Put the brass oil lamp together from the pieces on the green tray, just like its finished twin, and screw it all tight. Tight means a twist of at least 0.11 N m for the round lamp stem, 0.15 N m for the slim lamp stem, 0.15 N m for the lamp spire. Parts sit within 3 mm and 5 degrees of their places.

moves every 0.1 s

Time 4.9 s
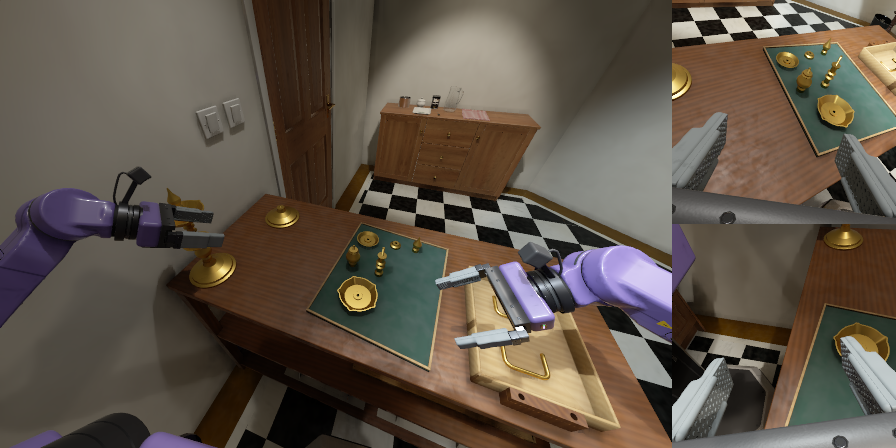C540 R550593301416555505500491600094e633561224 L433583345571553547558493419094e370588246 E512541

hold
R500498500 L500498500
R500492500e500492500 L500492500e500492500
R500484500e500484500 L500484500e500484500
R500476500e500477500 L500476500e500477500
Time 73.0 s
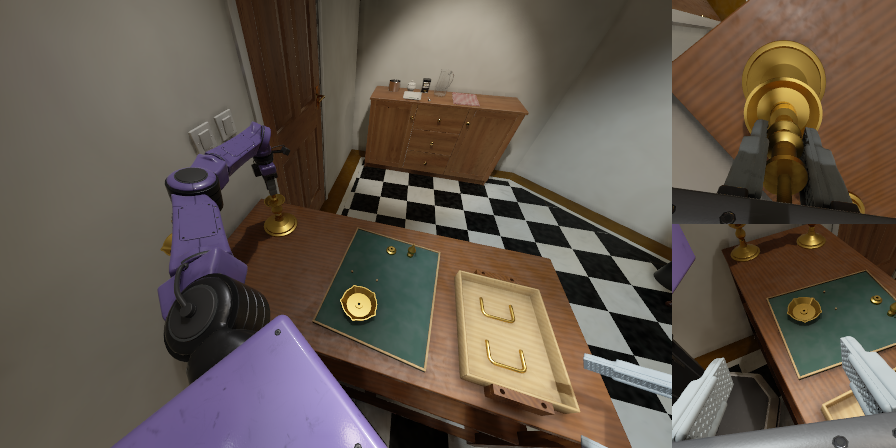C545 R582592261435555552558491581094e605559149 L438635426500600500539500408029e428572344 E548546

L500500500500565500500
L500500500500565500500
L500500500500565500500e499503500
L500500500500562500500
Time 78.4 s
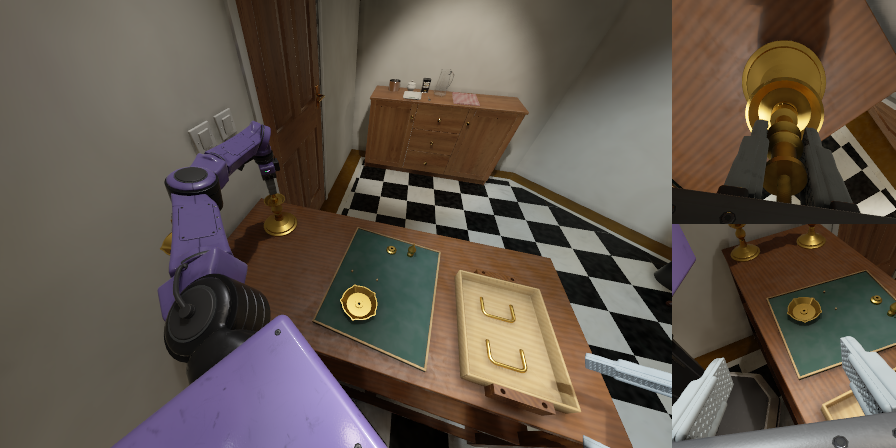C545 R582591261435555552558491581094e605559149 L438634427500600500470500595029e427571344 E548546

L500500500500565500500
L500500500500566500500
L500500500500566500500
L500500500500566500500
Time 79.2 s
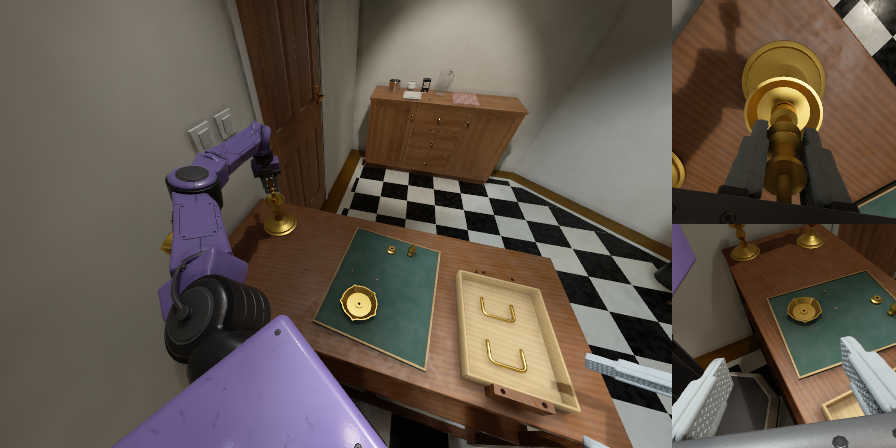C545 R582591261435555552558491581094e605559149 L438635427500600500598500520029e428571344 E548546

L500500500500566500500
L500500500500566500500
L500500500500565500500
L500500500500565500500
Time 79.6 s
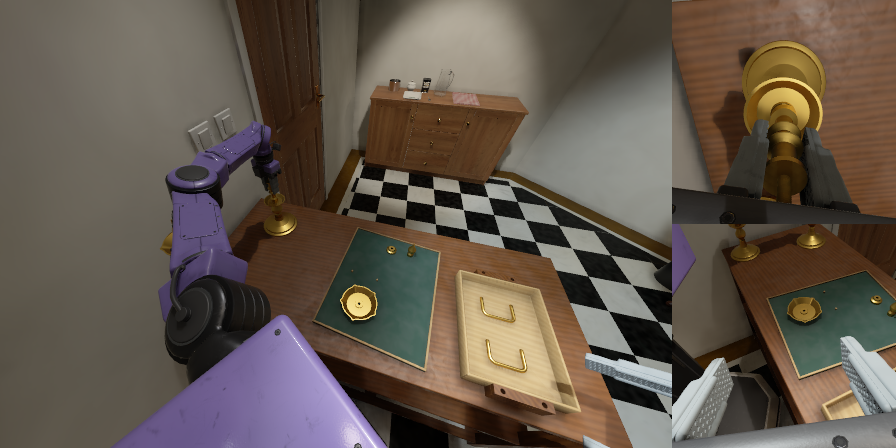C545 R582591261435555552558491581094e605559149 L438635427500600500580500440029e428571344 E548546

L500500500500565500500
L500500500500566500500
L500500500500566500500
L500500500500565500500
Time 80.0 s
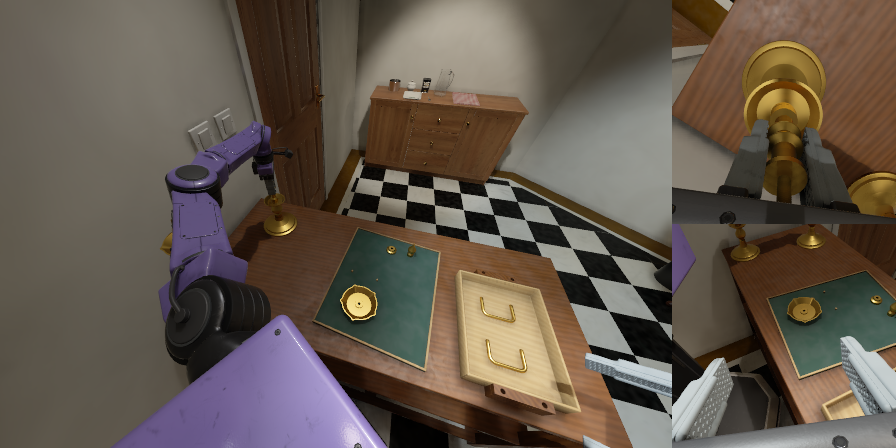C545 R582591261435555552558491581094e605559149 L438635427500600500509500400029e428570344 E548546

L500500500500565500500
L500500500500561500500
L500500500500542500500
L500500500500520500500
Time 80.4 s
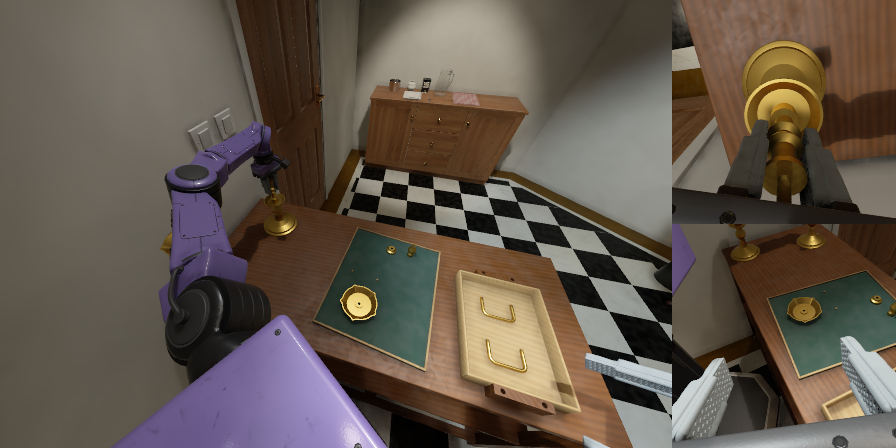C545 R582591261435555552558491581094e605559149 L438635427500600500439500421029e428570344 E548546

hold
hold
hold
L500500500500500500515
L500500500500500500511
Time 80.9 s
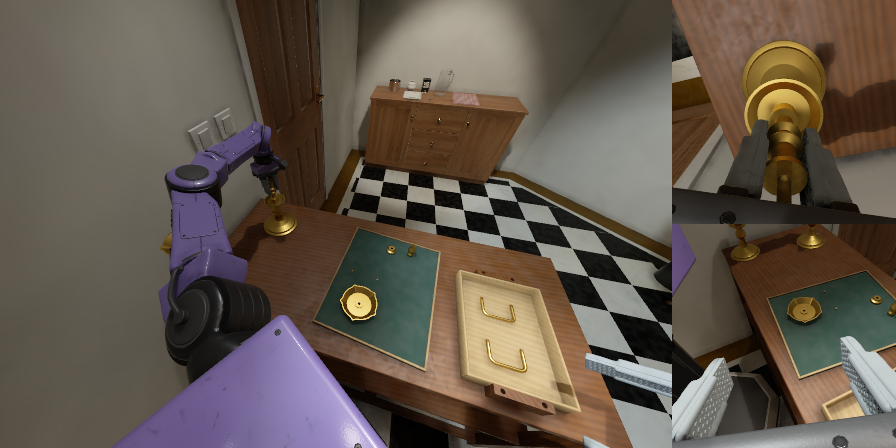C545 R582591261435555552558491581094e605559149 L438635427500600500435500424038e428570344 E548546

hold
hold
L500500499500488500500
L500500499500465500500
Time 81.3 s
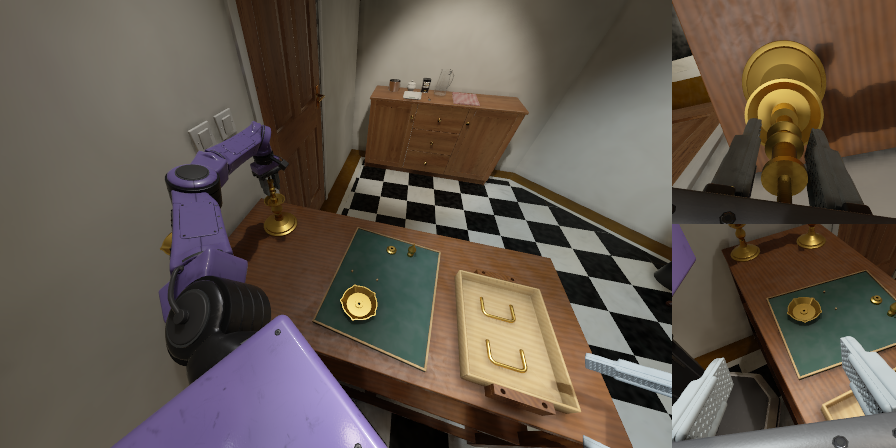C545 R582591261435555552558491581094e605559149 L438635427500600500438500421040e428570344 E548546

L500500500500446500500
L500500500500437500500
L500500500500435500500
L500500500500435500500
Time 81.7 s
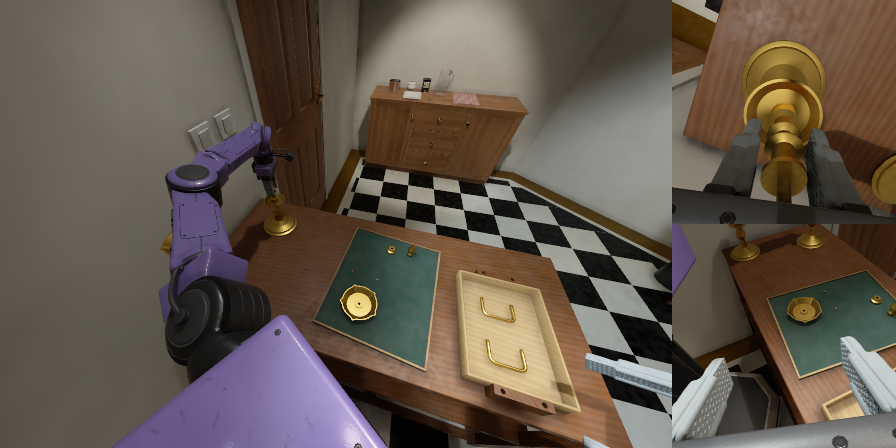C545 R582591261435555552558491581094e605559149 L438635426500600500507500400040e428570344 E548546

L500500500500435500500
L500499500501435500500
L500499500501434500500
L500500500500434500500
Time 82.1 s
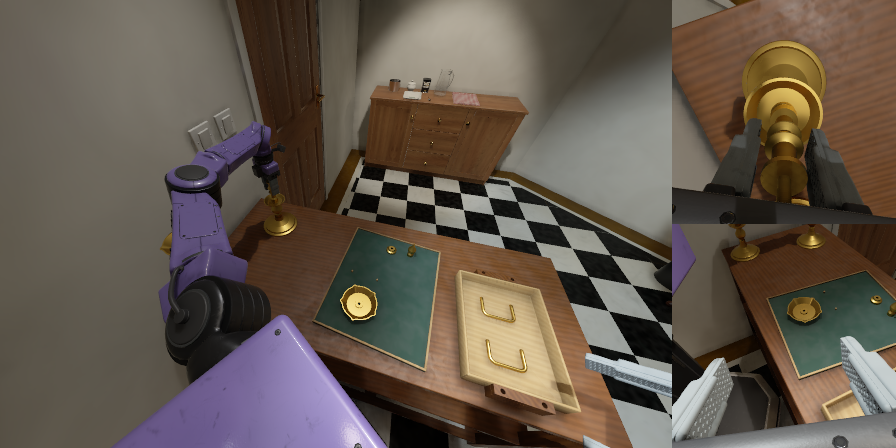C545 R582591261435555552558491581094e605559149 L438635426500600500579500439040e428570344 E548546

L500500500500434500500
L500500500500435500500
L500500500500435500500e498503500
L500500500500435500500
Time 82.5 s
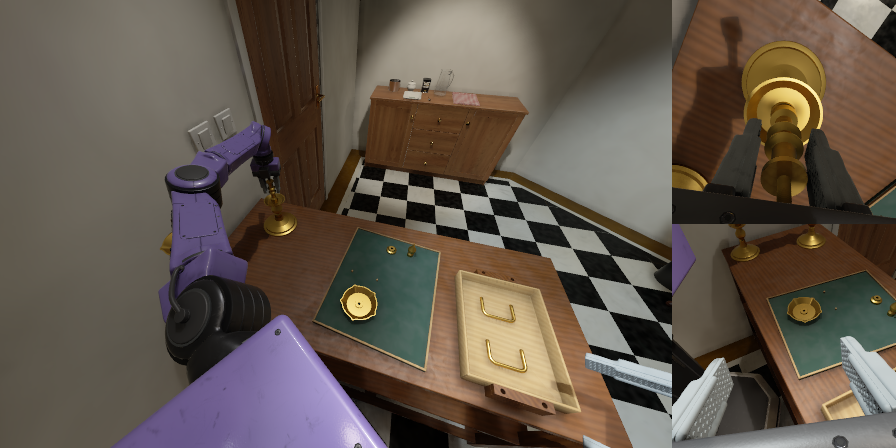C545 R582591261435555552558491581094e605559149 L438635427500600500598500518040e428571344 E548546

L500500500500435500500
L500500500500435500500
L500500500500435500500
L500500499500434500500
